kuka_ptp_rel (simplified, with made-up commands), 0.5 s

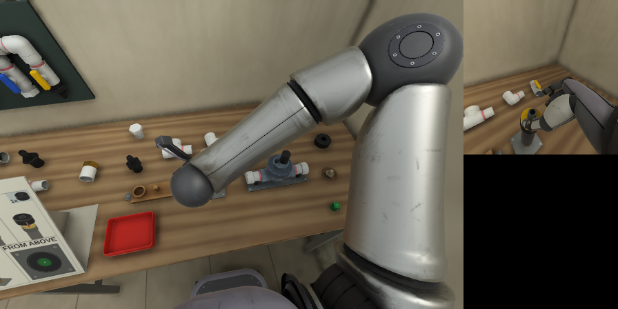R joints 130 17 60 135 70 88 9, 420 -2 205, 54 30 -79, 49 -87 0, 35, tips 12 7 105, 13 72 106, 5 36 62, -8 34 55. Torso joints 822. Base. Head -9 55. Camera 122 -12 624, 56 -9 -82, -16 -99 0

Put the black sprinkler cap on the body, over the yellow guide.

PTP_REL {A1 6.18, A2 22.25, A3 -8.84, A4 -0.30, A5 -0.55, A6 -3.84, A7 -26.32}
GRIP(38.6)
SET_thumb({thumb_x 0.2, thumb_y -2.3, thumb_z 0.0})
SET_index({index_x -0.2, index_y 2.3, index_z 0.0})
